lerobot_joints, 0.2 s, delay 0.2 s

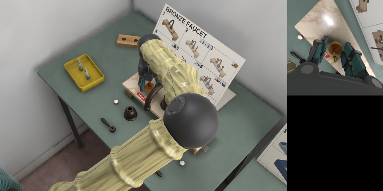R joints 145 41 22 107 -55 -60 24, 707 -354 109, 0 0 -100, 14 -99 0, 45. Torso joints 498. Camera -13 -563 1129, 54 18 -82, 29 -96 -1
{"j1.pos": 145.1, "j2.pos": 41.3, "j3.pos": 22.0, "j4.pos": 106.7, "j5.pos": -55.4, "j6.pos": -60.5, "j7.pos": 23.6, "grip.pos": 41, "t1.pos": 497.6}

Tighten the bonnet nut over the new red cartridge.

{"j1.pos": 145.2, "j2.pos": 41.3, "j3.pos": 21.9, "j4.pos": 106.7, "j5.pos": -55.4, "j6.pos": -60.4, "j7.pos": 23.7, "grip.pos": 5, "t1.pos": 497.6}
